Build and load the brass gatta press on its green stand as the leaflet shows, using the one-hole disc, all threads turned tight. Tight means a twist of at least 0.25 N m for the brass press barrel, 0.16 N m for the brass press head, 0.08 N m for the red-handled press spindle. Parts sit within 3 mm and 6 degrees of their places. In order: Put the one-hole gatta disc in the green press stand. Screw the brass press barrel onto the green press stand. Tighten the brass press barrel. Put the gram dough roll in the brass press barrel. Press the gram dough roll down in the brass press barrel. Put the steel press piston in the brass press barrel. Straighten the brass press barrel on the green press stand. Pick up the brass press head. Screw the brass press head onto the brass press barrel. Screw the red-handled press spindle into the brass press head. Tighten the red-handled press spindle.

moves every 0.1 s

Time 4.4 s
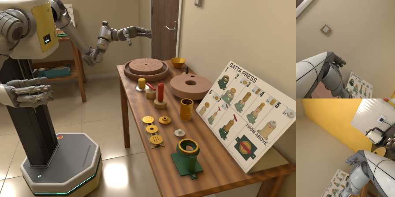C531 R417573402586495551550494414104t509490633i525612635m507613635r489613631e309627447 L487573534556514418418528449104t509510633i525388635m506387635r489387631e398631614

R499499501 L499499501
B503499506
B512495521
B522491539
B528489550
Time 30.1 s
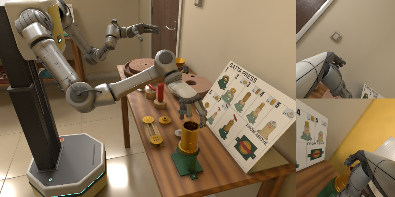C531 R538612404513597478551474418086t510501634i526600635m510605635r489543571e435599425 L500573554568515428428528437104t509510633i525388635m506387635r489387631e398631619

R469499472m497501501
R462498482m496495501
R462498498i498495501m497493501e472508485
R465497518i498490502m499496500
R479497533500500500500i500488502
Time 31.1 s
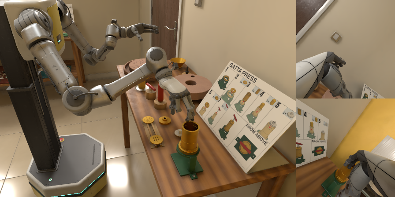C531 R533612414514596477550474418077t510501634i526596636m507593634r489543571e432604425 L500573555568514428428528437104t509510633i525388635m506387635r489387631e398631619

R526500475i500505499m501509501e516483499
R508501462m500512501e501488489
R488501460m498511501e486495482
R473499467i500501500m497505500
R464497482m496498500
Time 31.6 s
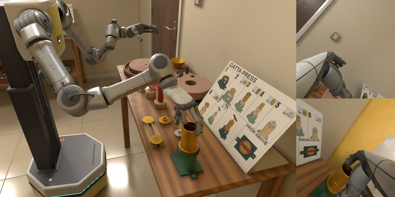C531 R532613398514597478551474418089t510501634i527605635m508607636r489543571e430599419 L499573554568515428427528437104t509510633i525388635m506387635r489387631e398631618

R458497497m498496500
R463497515i498492501m499495500
R476498533i499489502
R497499541i501489502m501497500e509508513
R517500539i502490501e523501518
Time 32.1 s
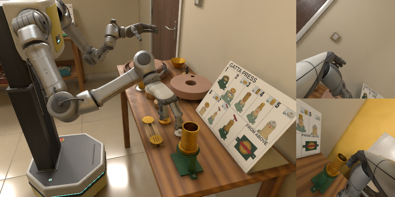C531 R520612408514596478549474417083t510501634i519599635m506601636r489543571e421606418 L499573554568514428427528437104t509510633i525388635m506387635r489387631e398631619

R534499529i507491501e532494519
R541500516i505499500e534489519
R540499499t500502500i502499500m502502500e530485513
R537500481t501506500i500497500m501500501
R524497466504499501500t501509500m500497500
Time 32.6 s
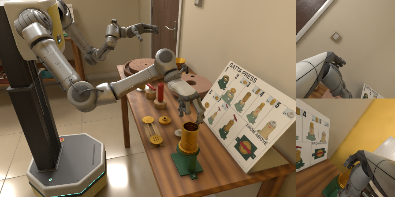C531 R540613410513597478551475418074t511504634i526593636m507595636r489543571e437600426 L500573554568515428428528437104t509510633i525388635m506387635r489387631e398631619

R506493457510499505500t500508501i499497500m500494500r500500499
R490494459514500507500t501522499i499488499m500486498r500500497
R482501469516500508500t502534495i499481498m499480496
R484506482512500507500t501525496i499486499m499485497r500500497
R489504492506500504500t498489499i501510500m499504500r500500503
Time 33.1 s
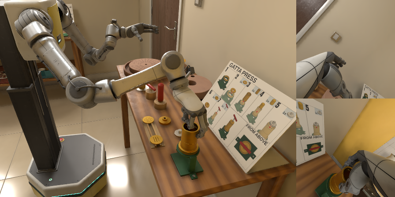C531 R538613397501600500553499415047t514521634i525581635m507587635r489543568e439593422 L500573555568514428428528437104t509510633i525388635m506387635r489387631e398631619

Rt498486500i500514501m499506501r500500503
Rt497484500i500514500m499506501
Rt499493500i500505500m500503501
Rt500501500i500499500m500499500
Ri500497500
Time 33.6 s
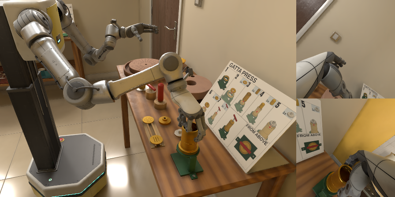C531 R535614394500600500553500415069t512508634i526594636m506593636r489543571e438593421 L499573554568514428427528437104t509510633i525388635m506387635r489387631e398631619

R501499503
R501499502
hold
hold
hold
R499498501500485500500
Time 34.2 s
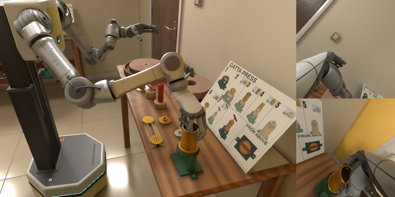C531 R536614395500600500553500415066t512510634i526592635m506592636r489543571e438592422 L499573554568514428427528437104t509510633i525388635m506387635r489387631e398631619

R499498501500469500500t500501500i500498500m500498500e481497480
R497498500500462499500t501504500i500495500m500495500
R497498500500463499500t501508500i500492500m500491500
R498497501500476499500t502510500i500490500m500490500
Rt502510500i500495500m500495500
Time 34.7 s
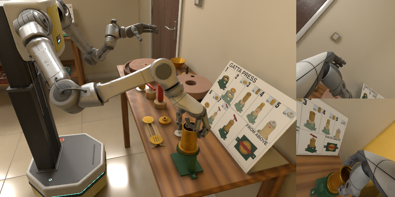C531 R536614395500600500589500454053t513515634i526584636m506585636r489543571e429591412 L499573554568514428427528437104t509510633i525388635m506387635r489387631e398632619

R500498502t500498500i500495500m500500499
Rt501513498i499494499m500492498r500500499
Rt502529493i499486497m500485495r500500497
R499498501500502500500t504543487i498481495m500479493
R499498501500515500500t504541488i498482496r500500497
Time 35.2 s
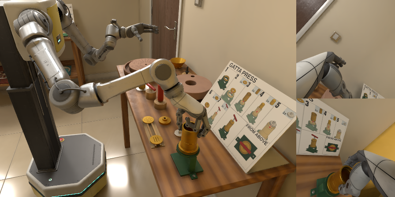C531 R536614395500600500588500453049t513517634i526581635m506583635r489543568e429591412 L499573554568515428427528437104t509510633i525388635m506387635r489387631e398632619

R499498501500530500500t504542487i498480495m500478493r500500497
R499498501500538500500t504541488r500500497
R499498501500537500500t504538489i497483496m499479494r500500497
R498498501500525500500t503533491i497486497m498481495r500501497
Rt502529493i497489498m498483496r500501497
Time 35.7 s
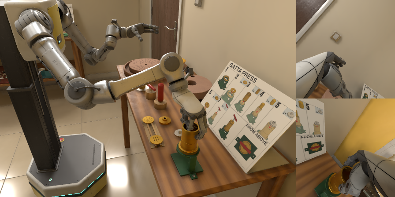C531 R537614395501600501554500416048t513518634i527579635m508584635r489544564e438593421 L500573554568515428427528437104t509510633i525388635m506387635r489387631e398632619

Rt502525495i497491499m498485497r500501497
R496498500499502501500t502522496i497492499m499486497r500501498
Rt502520497m499486497r500501498
R496498500t502519497m499486497r500502499
Rt502520496m499485496
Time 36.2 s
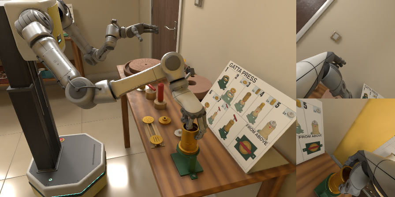C531 R537614395501600500553499415049t513518634i526581636m507585636r489546561e438593422 L500573554568515428427528437104t509510633i525388635m506387635r489387631e398632619

Rt502523495i498489498m500483496
R496498500501503501500t503526494i498488497m500482495
R496498500501515501500t503528493i498487497
R496498500500527500500t503528493m499481494
R496498501500522500500t503529493i498487497
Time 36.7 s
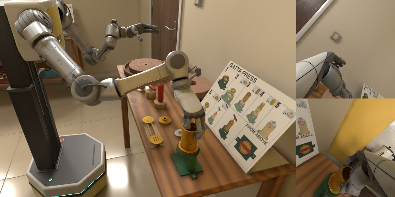C531 R537614395501600500532500405048t513519634i527580635m508585636r489547561e443592426 L500573554568515428428528437104t509510633i525388635m506387635r489387631e398632619

R495498501500511501500t503529493
Rt503528493m498480494
Rt503527494m498480495
Rt503527494
R495498501t503527494
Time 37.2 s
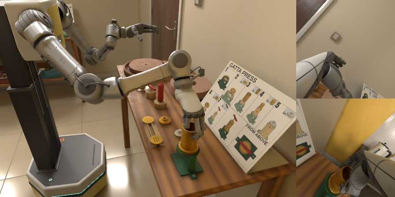C531 R537614395501600500527500404048t513519634i527581635m507585636r489547561e445591427 L500573554568515428427528437104t509510633i525388635m506387635r489387631e398632619

Rt503527494
Rt503526494
Rt502520496i498490498m499485496
R495497501t501507499i499497499m500495499
R495496501t500499500i500501500m500500501
Rm500501500
Rt500499500
Rt500499500i499499500m500500499
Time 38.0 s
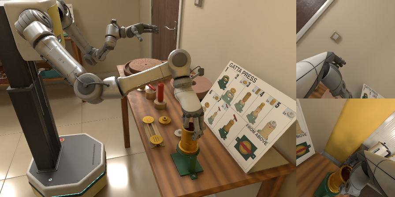C531 R536613395500600500527500404053t513517634i528584635m507588636r489547561e445591427 L499573554568514428427528437104t509510633i525388635m506387635r489387631e398632619

R498499500500496500500t500497500i499501500m500502500
R498499500500480500500t499493500i499505500m500505500r500499503e485501484
R498499500500462500500t499492500i498508500m499507500r500499506
R498498500500451500500t499495500m499504499
R498498500501449500500i499503500m500500499r500499506
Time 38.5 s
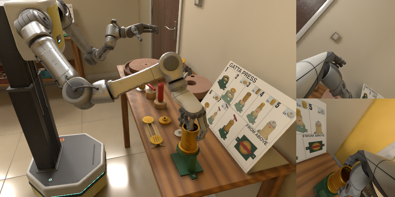C531 R536613395499600500566500425068t512510634i526592635m507594636r489546566e435592418 L499573554568514428427528437104t509510633i525388635m506387635r489387631e398631619

R499498501501449499500m500497500r500498505
R499498501500452498500t500501500i500499500m500498500r500498504
R499497501500469498500
R499497501501487499500
hold
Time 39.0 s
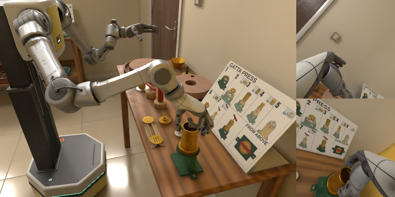C531 R536613395500600500598500478066t512510634i525592635m507592635r489543571e428588409 L499573554568514428427528437104t509510633i525388635m506387635r489387631e398631619

hold
hold
hold
R497499500r500500501
R496499498
hold
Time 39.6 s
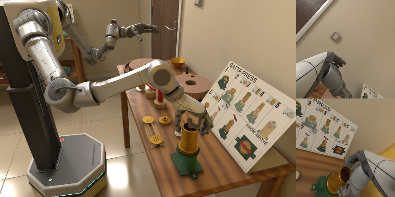C531 R536613395500600501598500479066t512510634i525592635m507592635r489543571e427588409 L499573554568514428427528437104t509510633i525388635m506387635r489387631e398631619

hold
hold
R498500500499500500500t500502500i500498500m500498500
R497501500t501505500i500494500m500494500
R497500500t501509500i500491500m500491500
Rt502511500i500489500m500489500
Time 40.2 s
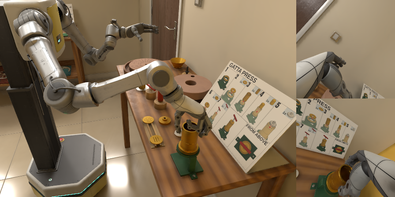C531 R535614394500600500598500479056t513515634i525586636m507586635r489543572e426588409 L499573554568514428427528437104t509510633i525388635m506387635r489387631e398631619

Rt500504500i500498500m500498500r500500499
Rt501515498i499493499m500494498r500500497
Rt502531492i498486497m500487495
R499498501500502500500t503539488i498480496m500482494r500500497
R499498501500515500500t503537489r500500497
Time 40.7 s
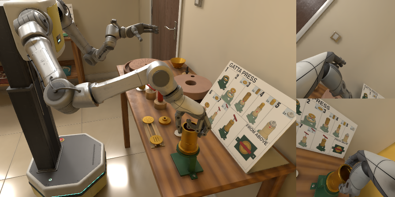C531 R535614394500600500597500476049t513519634i526584635m507583635r489543568e426588409 L499573554568514428427528437104t509510633i525388635m506387635r489387631e398631619

R499498501500529500500t504540487i498477495m499479494r500500497
R499498501499536500500t504540487r500500497
R500498502499539500500t503538489i497478496m499481495r500501497
R500498503500540500500t503534490i496481496m500486496r500501497
R502498505500540499500t502529492i497485497m500491497r500501497
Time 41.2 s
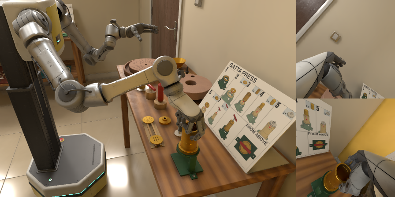C531 R533614392500600500564501423042t514520634i527582635m506573633r489544563e432592416 L499573553568514428427528437104t509510633i525388635m506387635r489387631e398631619

R504498507499539499500t502522495i497489498m500498499r500501497
R507497508499537500500t501515497i498493499m500503501e533491527
R506497506499525500500t501513498i499495499m501504501r500501498
Rt501514498i499494499r500502499
R503498502500503500500t501520497i499491499m501495499
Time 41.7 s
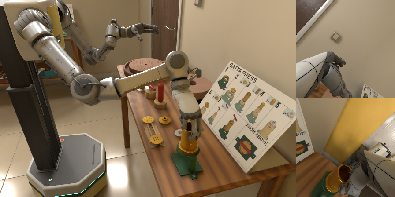C531 R535614394500600499528499404049t513517634i526583635m506580634r489546560e443591425 L499573554568514428428528437104t509510633i525388635m506387635r489387631e398631619

R502498502t502529494i499486498m500489498
Rt504537490i498482497m500486496
Rt504537490m500486496
Rt504537490i498481497m500485496
Rt504536491i498482497
R502498502500501499500t503533492i499483497m501487497
R500498502500508499500t503531493i499485497m501488497
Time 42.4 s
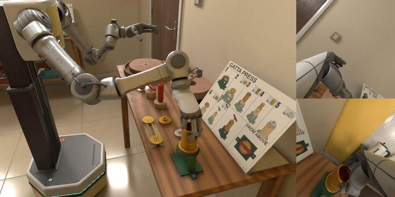C531 R534614394500600499526499403048t513517634i526582636m506579635r489547560e443591426 L499573554568514428428528437104t509510633i525388635m506387635r489387631e398631619

R499498502500515499500t503528494i499487497m501490497
R499498502500519500500t502525495i498488498m500491497
R500498503500520500500t502523495i497489498
R500498503500521500500t502522496i497490499m499492498
R500498502500522499500t503523496i497489498m499491498
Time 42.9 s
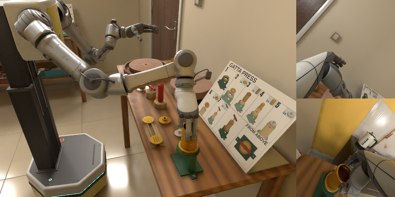C531 R533614394500600500495500400047t513518634i527583636m507578634r489547560e450588432 L499573554568514428428528437104t509510633i525388635m506387635r489387631e398631619

R501498502500522500500t503526495i497487498m500491498
R502498502500520500500t503526495
R501498502500514500500t503527494m500491497
Rt503527495
Rt503526495
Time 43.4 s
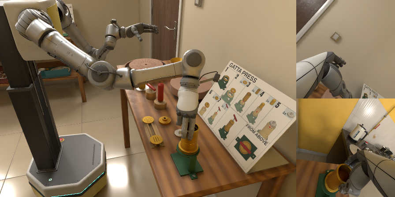C531 R534614395500600500473500404047t513518634i526583636m507578635r489547560e456583438 L499573554568514428428528437104t509510633i525388635m506387635r489387631e398631619

Rt504526494
Rt504526494
Rt504526495
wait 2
R501497500t502513498i499493499m500495499
R501496500t500501500i500500501m500499500
Rt500499500i500501500m500501500
Ri500501500
Rt500501500m500501500
R499494502t500501500i500501500
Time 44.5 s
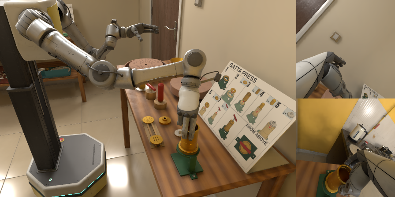C531 R534614394500600500472500404052t513515634i526585636m506581635r489547560e457583439 L499573554568515428427528437104t509510633i525388635m506387635r489387631e398631619

R498479504500499500500t500497500i500505500m500504500
R496465509500496500500t500499499i500504499m501504499r500498503
R494465522499490499500m501503499e499508505
R491478533499486499500t500501500r500499503e499528527
R488491538498484497500t500501500i499498500r500499505e497540537
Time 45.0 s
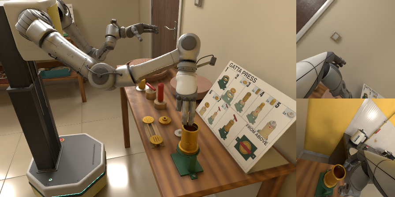C531 R533601402502600499484499401058t513514634i526589635m507586635r489545563e456587441 L499573554568514428428528437104t509510633i525388635m506387635r489387631e398632619

R486498539497484495500r500499506e490543535
R485502539496483494500t500501500r500499506e484543531
R485503540495483493500t500501500i500499500r500499504e482540533
R485503540495483493500e482537536
R486503541495483493500e481534539
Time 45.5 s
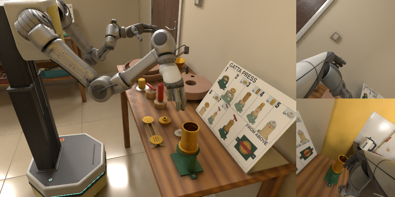C531 R526602421515599494514492401056t513515634i526587635m507587635r489544570e448609458 L499573554568514428427528437104t509510633i525388635m506387635r489387631e398631619

R486504540495483493500r500500501e479532538
R486504540494483493500e475529530
R486505539494483493500
R486505539495483493500e470524508
R486505539495483493500e469523502
